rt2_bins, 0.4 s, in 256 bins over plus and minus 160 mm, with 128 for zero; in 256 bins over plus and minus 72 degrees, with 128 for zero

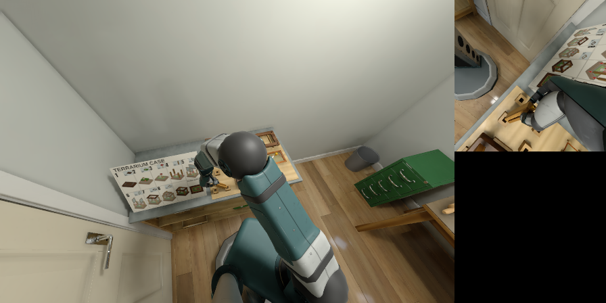R 251 415 969, 41 -44 -80, -54 59 -60, 6, tips 15 33 123, 15 64 124, 7 45 63. Base. Head 28 56. Camera 3 208 1755, 49 27 -83, 48 -88 0

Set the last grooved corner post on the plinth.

0 128 129 185 128 128 128 255 128 128 128 128 128 128 128 128 128 128 128 128 128 128
